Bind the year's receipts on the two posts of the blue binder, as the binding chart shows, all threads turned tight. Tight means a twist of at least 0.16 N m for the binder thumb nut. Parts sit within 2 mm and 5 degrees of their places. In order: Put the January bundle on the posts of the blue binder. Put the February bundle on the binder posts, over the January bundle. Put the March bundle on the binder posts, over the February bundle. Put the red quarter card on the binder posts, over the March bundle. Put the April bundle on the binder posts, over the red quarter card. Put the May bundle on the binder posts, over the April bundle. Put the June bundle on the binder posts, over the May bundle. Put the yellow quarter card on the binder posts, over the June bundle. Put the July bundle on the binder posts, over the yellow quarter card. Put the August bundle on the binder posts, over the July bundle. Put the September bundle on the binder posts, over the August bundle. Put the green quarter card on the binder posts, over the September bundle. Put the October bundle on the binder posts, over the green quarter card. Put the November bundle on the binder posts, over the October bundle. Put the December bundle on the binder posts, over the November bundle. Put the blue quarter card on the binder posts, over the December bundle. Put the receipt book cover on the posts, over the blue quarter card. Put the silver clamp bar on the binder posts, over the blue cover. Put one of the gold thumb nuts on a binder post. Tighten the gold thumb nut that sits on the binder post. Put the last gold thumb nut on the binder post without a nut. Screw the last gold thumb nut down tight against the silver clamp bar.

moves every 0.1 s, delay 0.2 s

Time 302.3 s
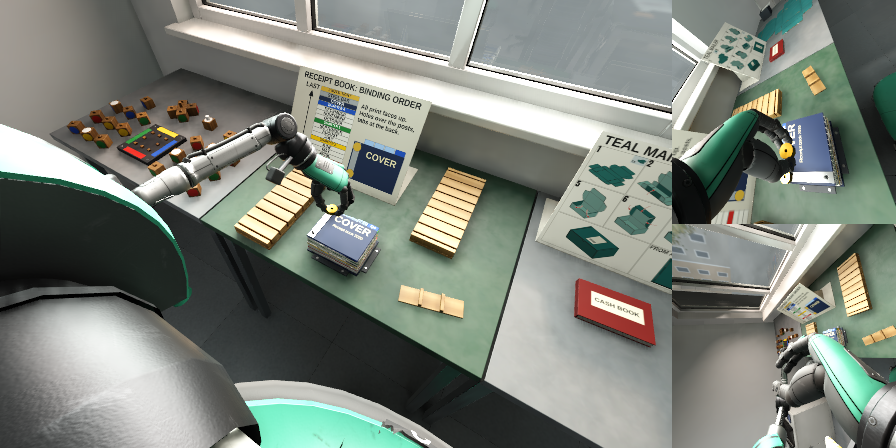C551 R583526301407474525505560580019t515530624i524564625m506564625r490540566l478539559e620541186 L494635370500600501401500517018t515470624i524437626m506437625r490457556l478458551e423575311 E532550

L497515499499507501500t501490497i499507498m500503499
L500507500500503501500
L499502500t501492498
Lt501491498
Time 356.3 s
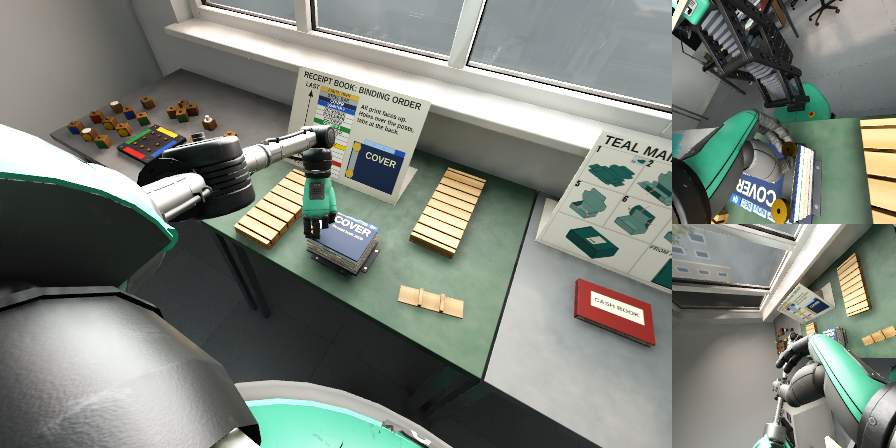C551 R583526301407474525505560580019t515530624i524564625m506564625r490540566l478539559e619541186 L485651367500600500496500600013t512467623i525436625m506441625r490457556l478458551e459568324 E532550

Lt507481493i497514495m500504498
L496499500500497500500t502493499i500505499m500501500
L496499500500492500500t500501500i501500500m500499500
L496500500500474500500i500499500m500499500
L496502500501455500500t501501500i500498500m500498500e453506495
L497502500501446500500t502501500i500497500m500498500e439508489
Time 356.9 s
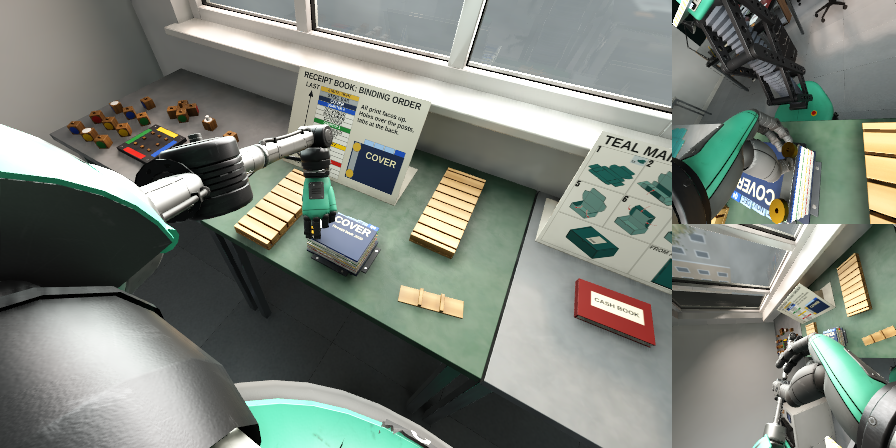C551 R583526301407474525505560580019t515530624i524564625m506564625r490540566l478539559e619541186 L485651367500600500488500599016t511469624i525435626m505440625r490457556l478458551e458568324 E532550

L497501499500444499500t503505500i500494500m500494500r500501501l500501501
L498501500500443498500t504507500m501491500r500500503
L499499501501446498500i499498500m501491500r500501504l501502505
L501498500500465498500t502503500m501495500r500503505l501501504
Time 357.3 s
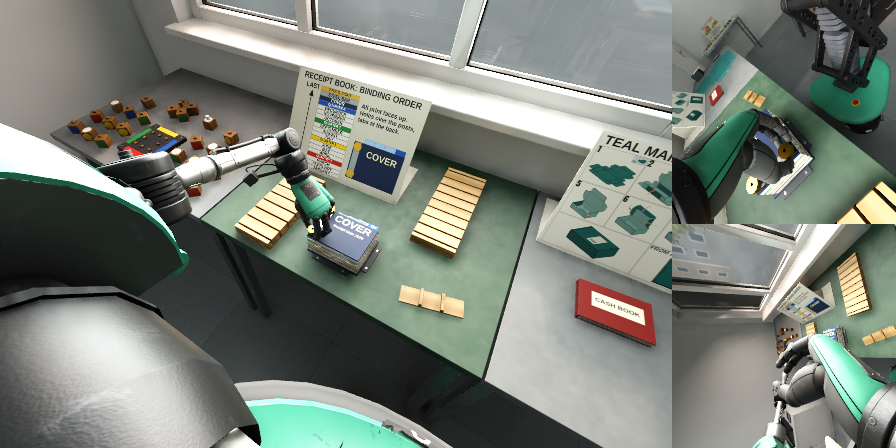C551 R583526301407474525505560580019t515530624i524564625m506564625r490540566l478539559e620541186 L484651367498600500423499563025t513473624i525431626m505435625r490457557l478459551e437571319 E532550

Lm501500500r500502506
Lt500499500m500502500l501501503
Lr500499503
Lr500500502l501501502
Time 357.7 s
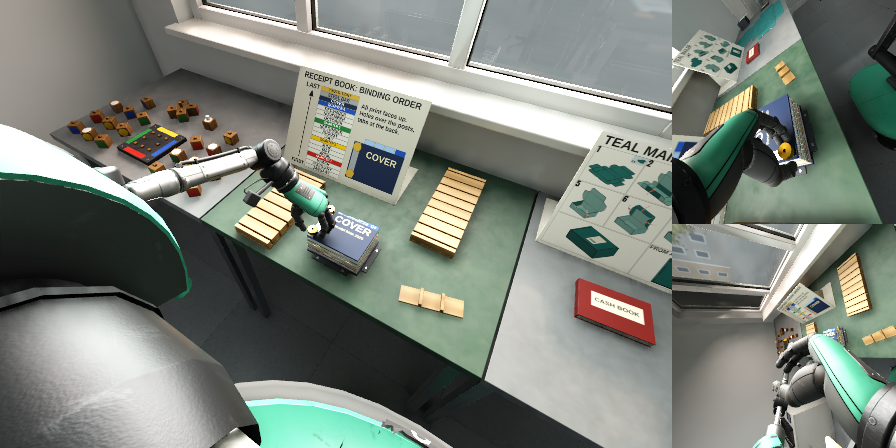C551 R583526301407474525505560580019t515530624i524564625m506564625r490540566l478539559e620541186 L484651367500600499404500528033t515477624i524430625m507429625r490460563l478460556e423571313 E532550

Ll500500502
L500498500t500496500i500505500m500505500
L501497502501501500500t500491500
L501497502501502500500i500506500m500505500
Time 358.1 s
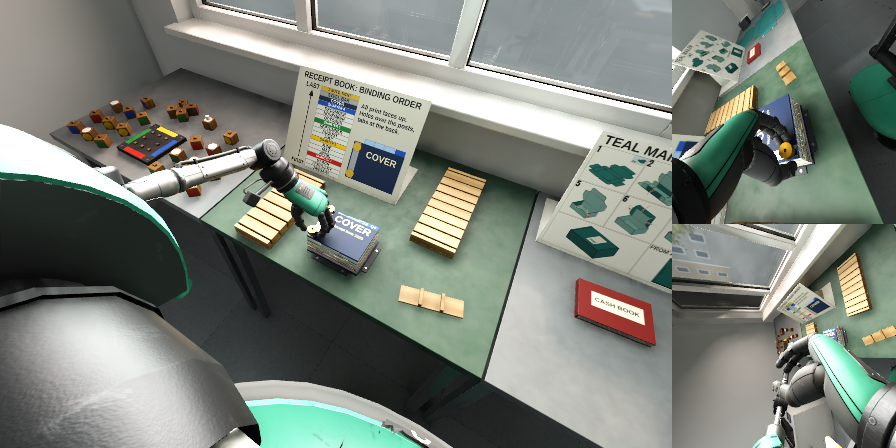C551 R583526301407474525505560580019t515530624i524564625m506564625r490540566l478539559e620541186 L484651367500600499404500528031t515476624i524430625m506430625r490460566l479461558e422571313 E532550

Lt500497500i500506500m500505500e501496503
Lt500503500i500501500m500505500
Lt501484495i498508497m500506497r500500499l500500499
Lt503468487i497516494m499512494r500500497l501500498
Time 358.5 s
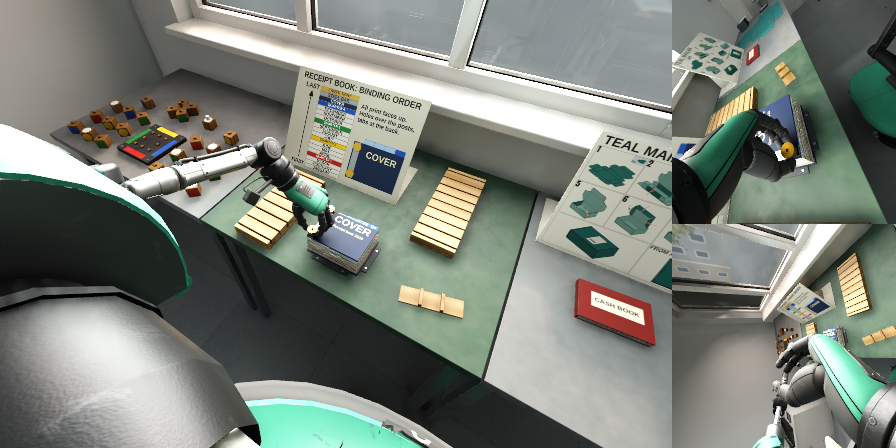C551 R583526301407474525505560580019t515530624i524564625m506564625r490540566l478539559e620542186 L485650368500600500404500530020t515471624i524435626m506437625r490460566l479461559e423571313 E532550

L500500500500508500500t504463483i497520492m499514492l501500497
L500499500499524500500t503471488i498517494m499511495r500500497
L501498499499535501500t504469487i497519493m500512494r500500497l501499497
L501497499500539501500t505466484i496521492m500515493r500500497
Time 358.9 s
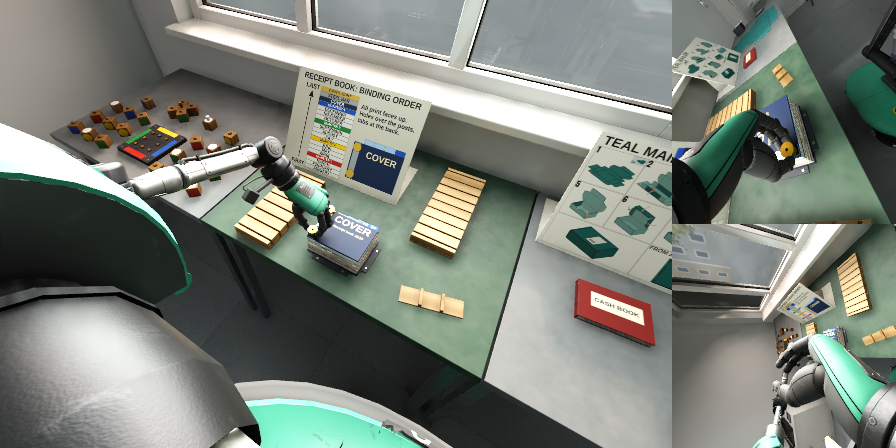C551 R583526301407474525505560580019t515530624i524564625m506564625r490540566l478539559e620541186 L484650368500600500406500533016t515468623i524435625m506440624r490460564l479461557e424571314 E532550

L501497499500531501500t505462481i496523491m500517492r500500497l500500498
L500497499500516500500t505460479i496524490m500517491r500500497l500500498
L500497499l500500498
Lt503461480m499515492r500499498l500499498
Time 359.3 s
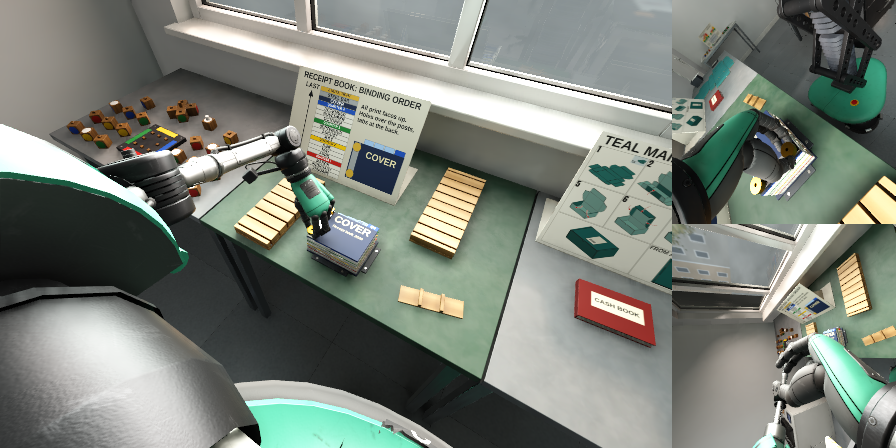C551 R583526301407474525505560580019t515530624i524564625m506564625r490540566l478539559e619541185 L484650367500600500435500576015t517468624i524436625m505441624r490460560l479461554e438571319 E532550

Lt502462481i498523491m498514493r500499498
Lt502463482i499522492m498513493l500499499
Lt502465483r499499499l500499499
Li498521492m499512494
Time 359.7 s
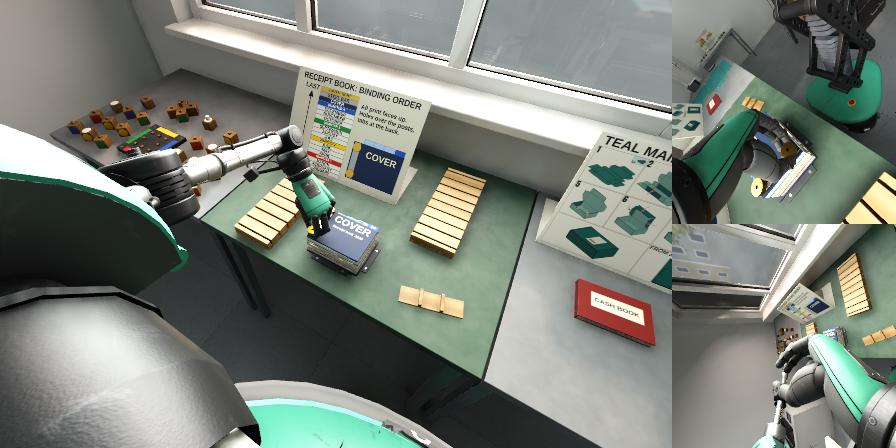C551 R583526301407474525505560580019t515530624i524564625m506564625r490540566l478539559e620541186 L485650367500600500436500577016t516468624i522435625m506441624r490459557l479460552e440571320 E532550

Lt502467484m500512494r500498499l500499500
Lt502468485i497519493l500499500
Lm501511494
Lt502469486i496518493
hold
L500498499500503500500t501470487m499511495
L500498499500509500500
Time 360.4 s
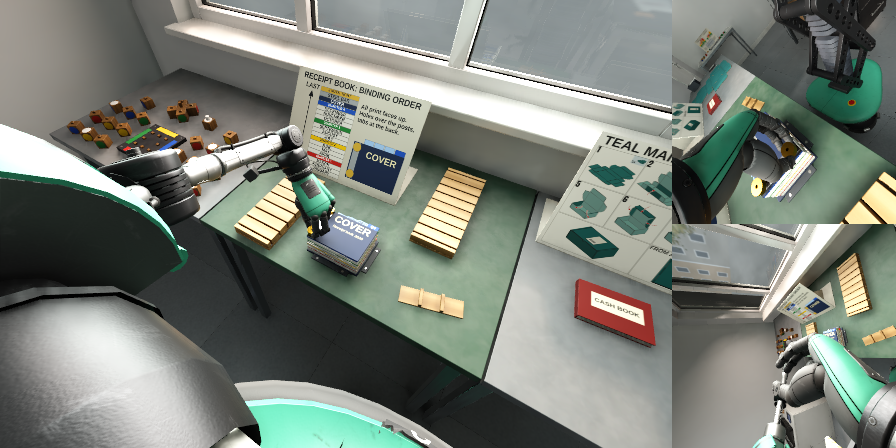C551 R583526301407474525505560580019t515530624i524564625m506564625r490540566l478539559e620541186 L485650367500600500436500576015t516468624i525436625m506440624r490457556l478458551e440571320 E532550

L500498499500513501500
L500497499500515501500
L500497499500512500500t501468486i497519493m501512495
hold
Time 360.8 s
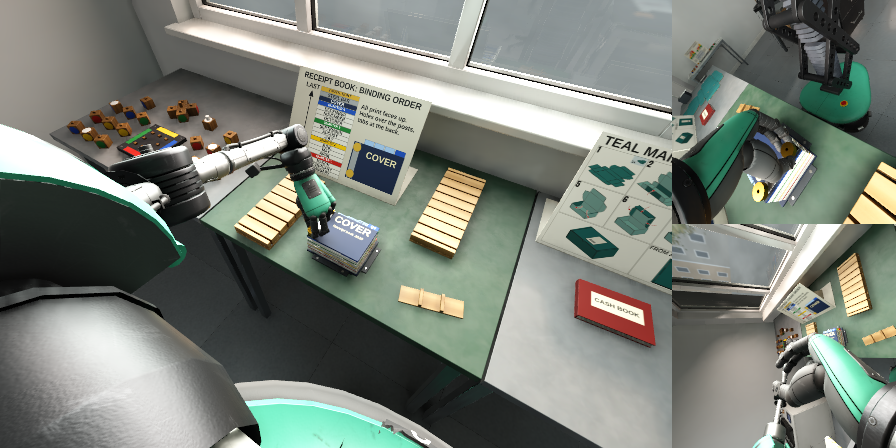C551 R583526301407474525505560580019t515530624i524564625m506564625r490540566l478539559e620541186 L485650367500600500444500583015t516468624i524436626m505440624r490457556l478458551e443571321 E532550

hold
hold
L499497499500510501500t498469486m500510495
L498497499500520501500
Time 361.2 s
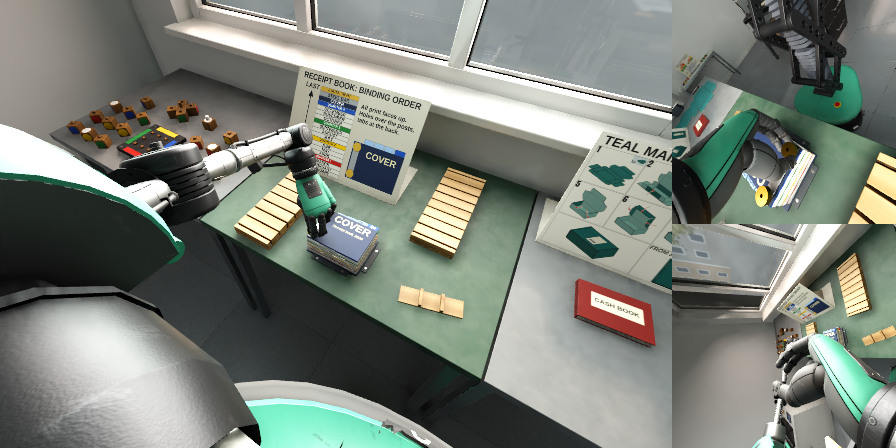C551 R583526301407474525505560580019t515530624i524564625m506564625r490540566l478539559e620541186 L485650367500600500453500588015t517468624i524436626m506441624r490457556l478458551e446570322 E532550

L498497499500524501500
L498497499500523501500t497470487i498518494
L497496499500515501500
hold
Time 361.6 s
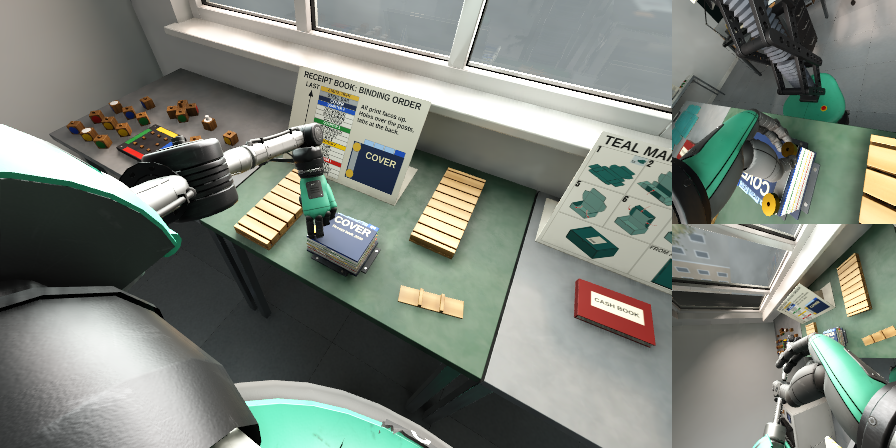C551 R583526301407474525505560580019t515530624i524564625m506564625r490540566l478539559e619541185 L485651367500600500477500597015t519468624i523435626m506441624r490457556l478458551e453569323 E532550

Lt495471487i497519493m500508495
Li497518493
L496497500t501473489i496521493m500510495
Lt504474489m500511495
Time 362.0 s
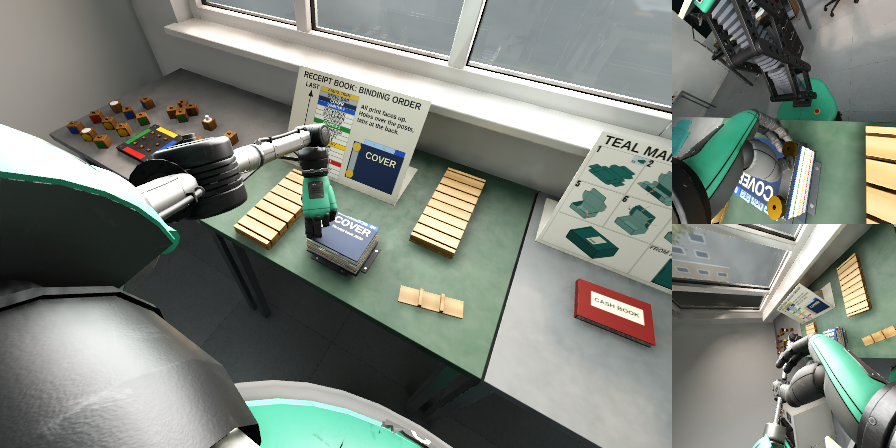C551 R583526301407474525505560580019t515530624i524564625m506564625r490540566l478539559e620541185 L485651367500600500486500599012t511465623i525435626m506442624r490457556l478458551e456568323 E532550

Lt505473489i496522492
Lt505474490
Lt504481493i498517494m500507496
L496498500500499500500t501493498i500506499m500502499
L496498499500498500500t500500499i500499500m500499500
L495498499500494500500t500501500
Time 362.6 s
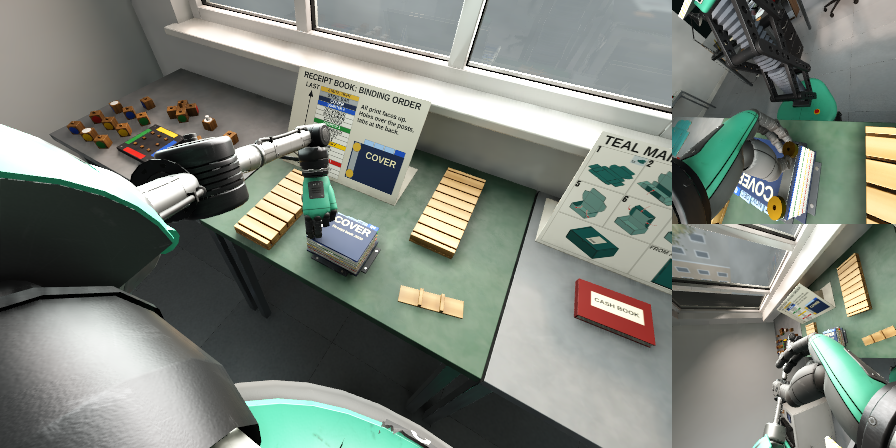C551 R583526301407474525505560580019t515530624i524564625m506564625r490540566l478539559e619541186 L485651367500600500486500599012t511465623i524435626m505442625r490457556l478458551e457568324 E532550

L495499499500488500500t500501500i499498500m500498500
L495500499500474500500t500501500i500498500m500498500
L496501499500460501500t501504500i500495500m500493500r500500501l500500501e455506492
L497502499500453500500t504510500i500493499m501487499r500502504l501502503e447505488
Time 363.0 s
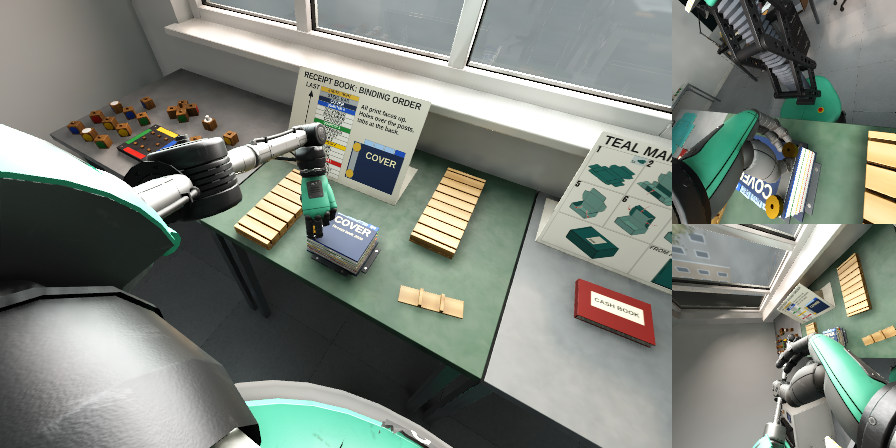C551 R583526301407474525505560580019t515530624i524564625m506564625r490540566l478539559e619541186 L485650367500600500480500598017t510468623i524433626m505440625r490457556l478458551e454569323 E532550

L498502499500452499500t506511500i500496499m501487499r500501503l501503504
L500500500501451499500t504506501i500499499m501493500r500502506l500501503
L500500500501454499500t502501501m501500501l500501502
L500499500500471498500r500500504l500500502
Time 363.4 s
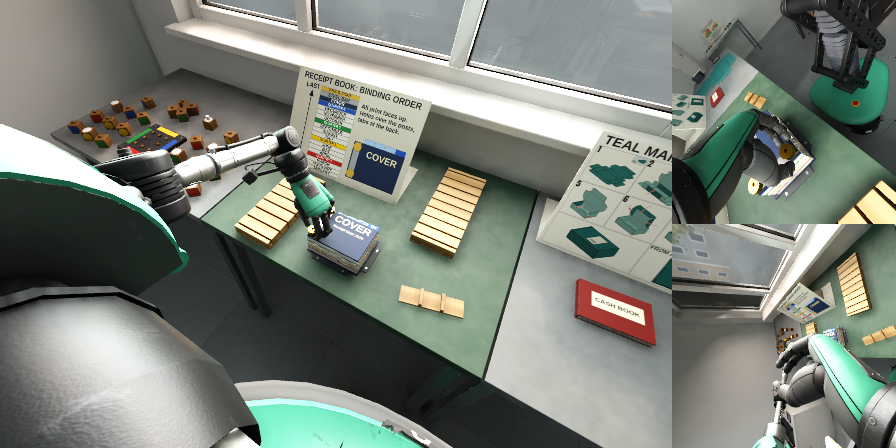C551 R583526301407474525505560580019t515530624i524564625m506564625r490540566l478539559e620541186 L484650367499600499425500566035t513477624i524427626m506428625r490459559l479460554e435571319 E532550

L500499500500489498500m500502500r500500502
L501500500500497499500r500500502l500500502
hold
L500500500r500500502l500500502
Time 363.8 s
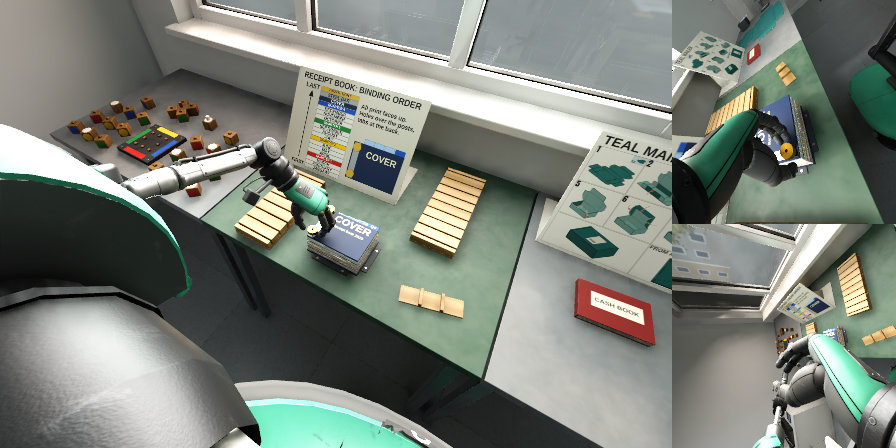C551 R583526301407474525505560580019t515530624i524564625m506564625r490540566l478539559e620541186 L484650368500600499404500528036t515478624i524428625m507428625r490459564l478461556e422571313 E532550

hold
hold
Lt500495500i500505500m500505500l501500501
hold
Lt500495500m500505500
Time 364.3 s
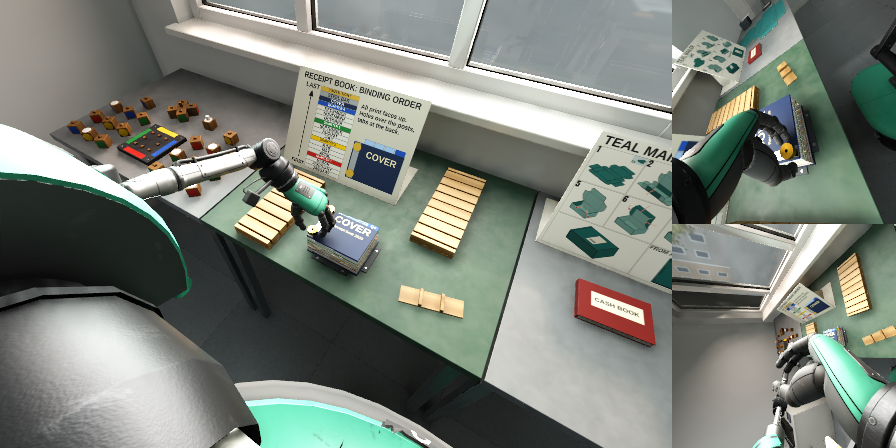C551 R583526301407474525505560580019t515530624i524564625m506564625r490540566l478539559e620541186 L484650367500600499404500527035t515478625i524428625m506428625r490460566l478461559e422571313 E532550

Lt500495500i500505500m500505500
Lt500496500m500504500
Lt500496499i500501500m500502500
Lt501486495i499506498m500506497r500500498l500500498
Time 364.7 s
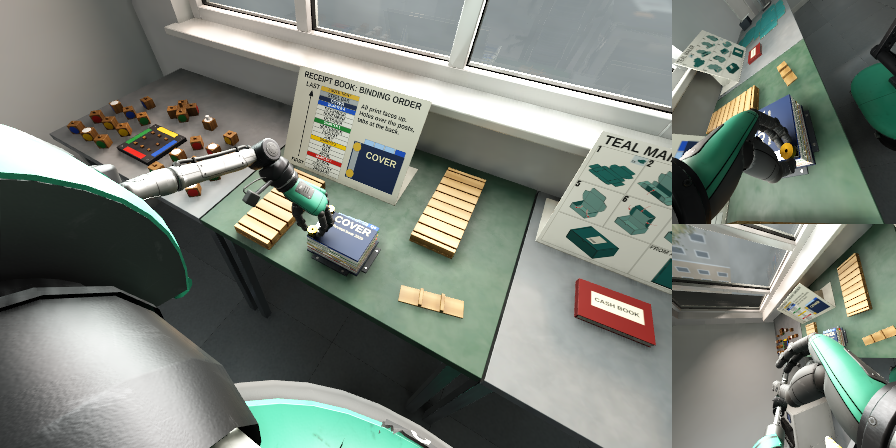C551 R583526301407474525505560580019t515530624i524564625m506564625r490540566l478539559e620541186 L484650367500600499404500527022t515472625i524434625m506435625r490460566l479461559e422571313 E532550

Lt502477491i498511496m499510495r500500497
Lt502477492m499510496l500500497
Lt503476491i498512496m499511495r499500497
Lt503475490i498513496r499500497l501499498
Lt503476491i499512496r500500497l501499498
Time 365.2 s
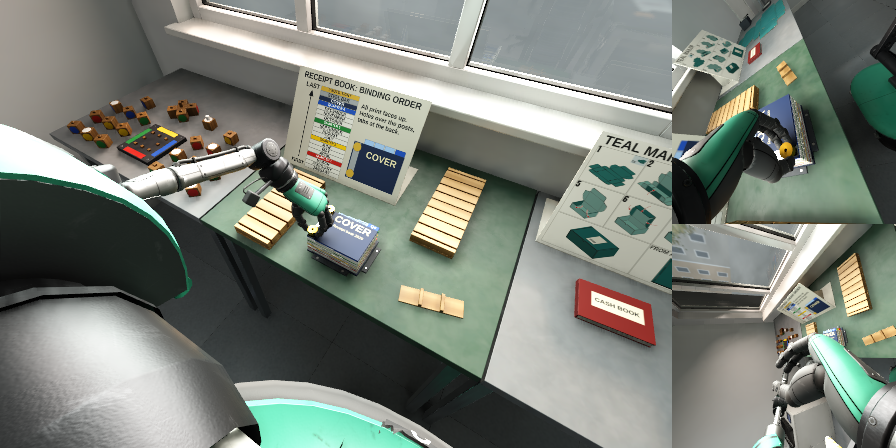C551 R583526301407474525505560580019t515530624i524564625m506564625r490540566l478539559e620541186 L484650367500600499404500527017t515468623i523436625m506437624r491460564l479461558e422571313 E532550

Lt503477491m501510496r500500497l501499498
L501498500t503479493i498510497m501509497l500500498
L501497500t502480493i498509497m500508497r500499497l500500498
Lt502482494m500507497l500500498
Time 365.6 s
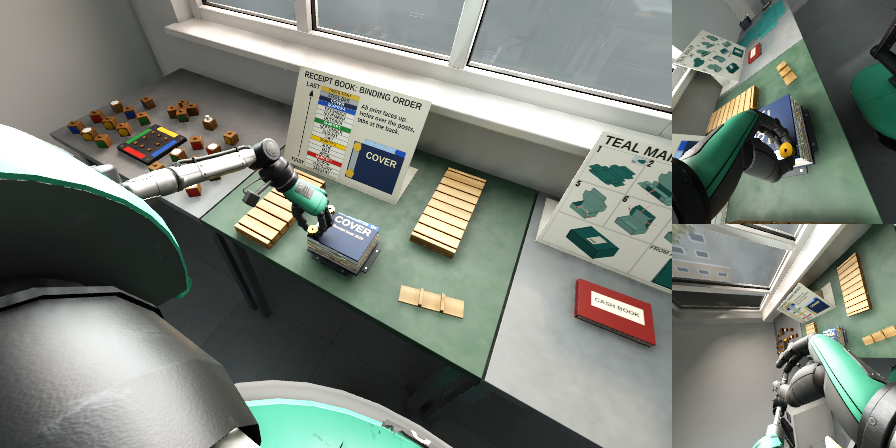C551 R583526301407474525505560580019t515530624i524564625m506564625r490540566l478539559e620541186 L484650367500600499404500527016t515468624i524436625m505438624r490460560l479460554e422571313 E532550

L500496500t501484495i499508498r500499498
Lt501485496i499507498m500506498r500499498l500499499
L500496500t501486496m500505498l500499499
Lt501487496i498507498r499499499
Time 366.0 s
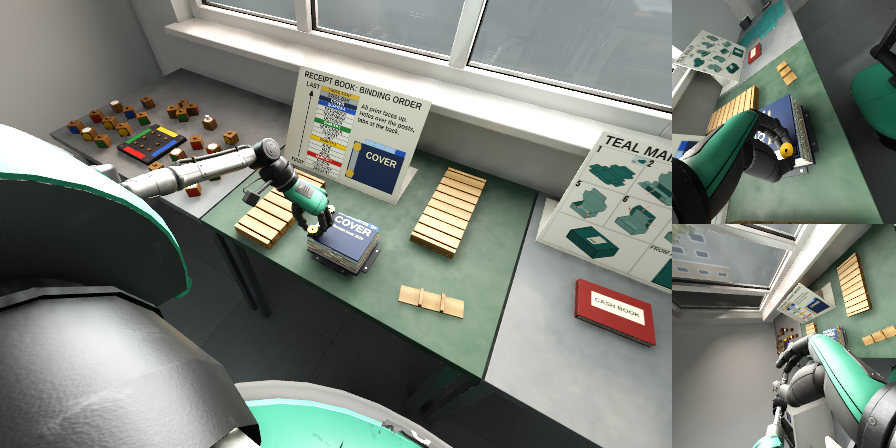C551 R583526301407474525505560580019t515530624i524564625m506564625r490540566l478539559e620541186 L484650367500600499404500527017t515469624i524436625m506437625r490459558l479459552e422571313 E532550

Lt501489496i499506498m500505498r499499499
Lt501490497i499505498m500504498
hold
Lt501487496i498507498m500506497
L500499500t501484495i498509498m500508497
L500500500t501483494i498510497
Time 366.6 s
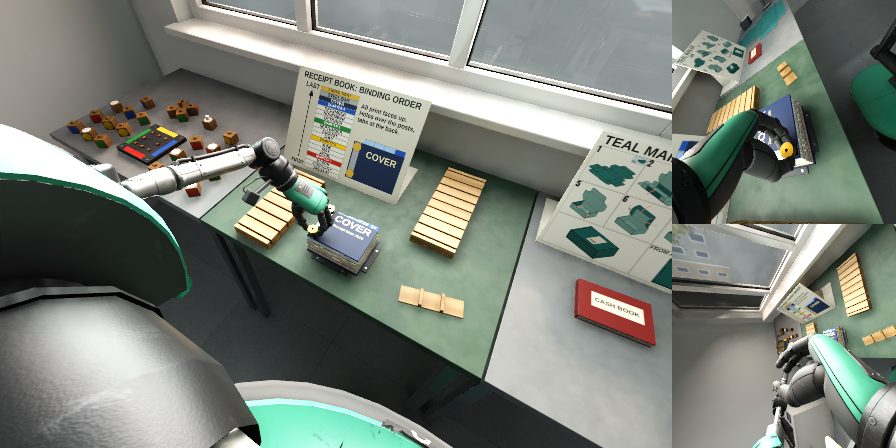C551 R583526301407474525505560580019t515530624i524564625m506564625r490540566l478539559e620541186 L484649367500600499404500527018t515469624i524435625m506436625r490457556l478458551e421570313 E532550

L501500500t503472488i498515495m499513494
L501500500500501500500t504463482i497520492m499517491
L501499500500506500500t505461480i497521492m499518491
L501499500500514501500t505460479i497522491m499519491
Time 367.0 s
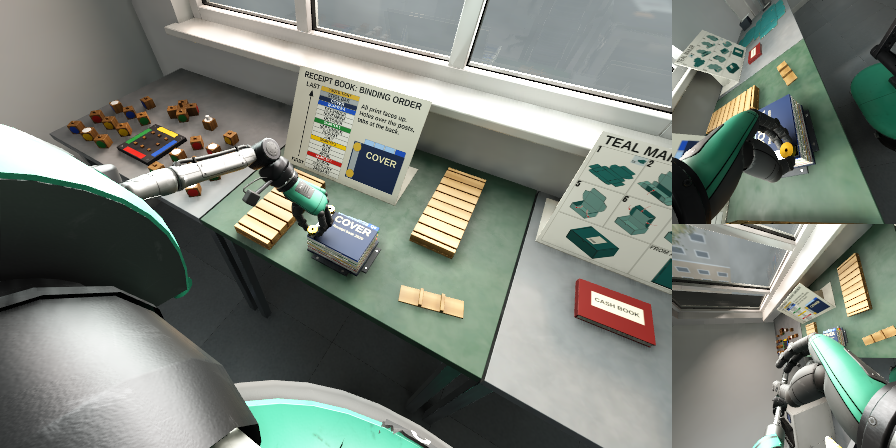C551 R583526301407474525505560580019t515530624i524564625m506564625r490540566l478539559e620541186 L484650368500600499404500527016t515468624i524436625m506438624r490457556l478458551e422571313 E532550

L501499500500521501500
L501498499500524500500i496522491
L501498499500519500500
Lt499462480m501516492
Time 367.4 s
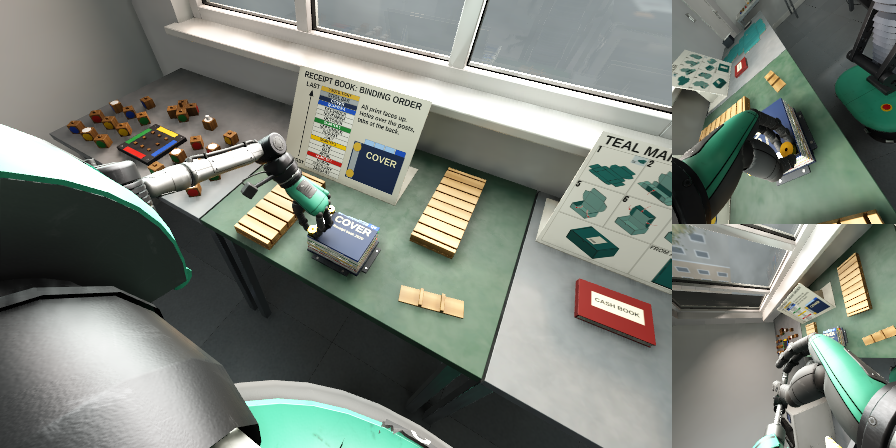C551 R583526301407474525505560580019t515530624i524564625m506564625r490540566l478539559e620541186 L484650368500600500412500548014t519467624i526437625m504440624r490457556l478458551e427572315 E532550

L500498498500503500500t497463481i495521492m501514493
Lt496464482i495520492m501513493
Lt495465482i496520492m501513493
Lt494466483m501512493
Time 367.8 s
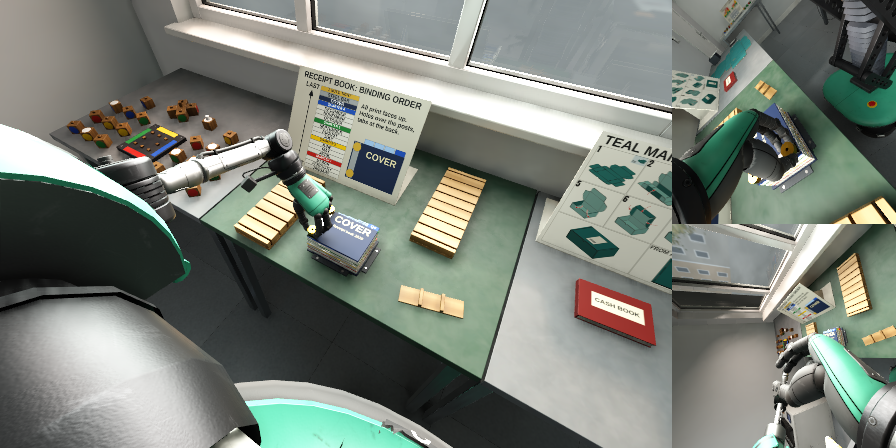C551 R583526301407474525505560580019t515530624i524564625m506564625r490540566l478539559e620541186 L484650367500600500419500558014t521467624i524436625m505441624r490457556l478458551e432572317 E532550

Lt494466484i498520493m500512494
Lt493467484m500512494
hold
L500499499500505500500t492468485i497519493
L500498498500512501500i497518493
L500498498500514501500t491469486m501511495
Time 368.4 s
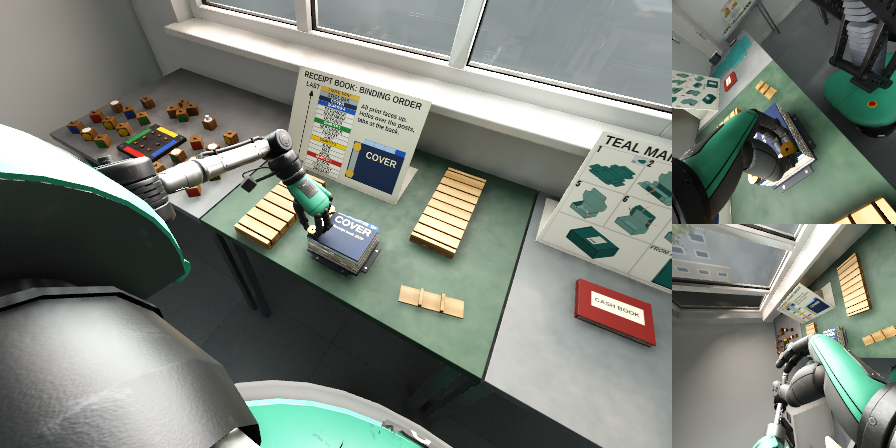C551 R583526301407474525505560580019t515530624i524564625m506564625r490540566l478539559e620541186 L485650368500600500419500558014t521467624i524436625m505440624r490457556l478458551e432572317 E532550

Lt490469486
Li496517494
hold
Lt489469486m500510495
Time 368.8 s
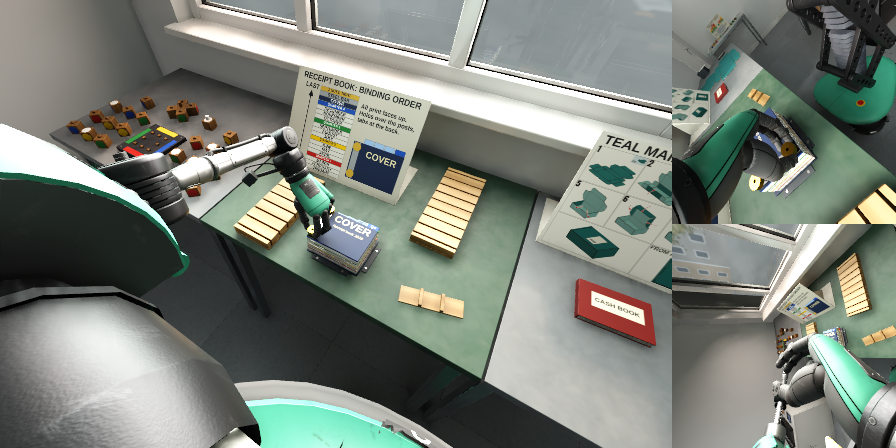C551 R583526301407474525505560580019t515530624i524564625m506564625r490540566l478539559e620541185 L485650367500600500427500568015t520468624i525436625m506440624r490457556l478458551e436572319 E532550

hold
Lt489469485m500512494
Lt490468484m500514493
hold
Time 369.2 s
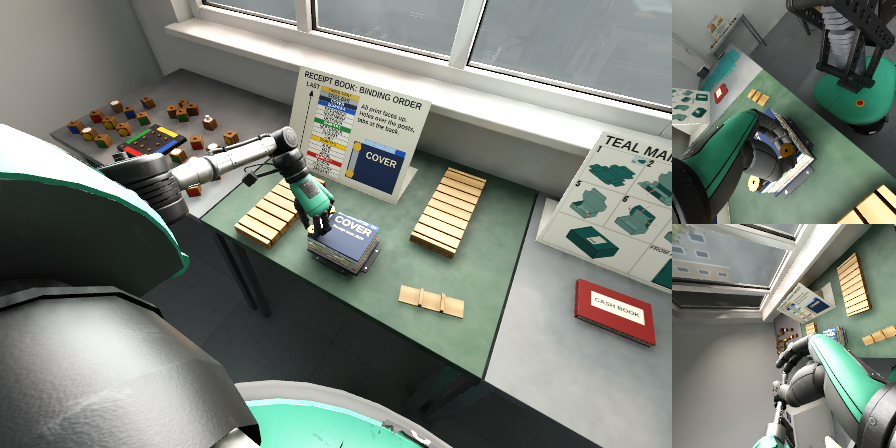C551 R583526301407474525505560580019t515530624i524564625m506564625r490540566l478539559e620541186 L485650367500600500427500569016t517468624i523437625m506438625r490457556l478458551e436572319 E532550

Lt492466483i498517493m500516492
hold
L500498500500505500500t493465482i498517493
L500498500500511500500
L500498500500516500500t493464482
L501498500500518500500m498517492
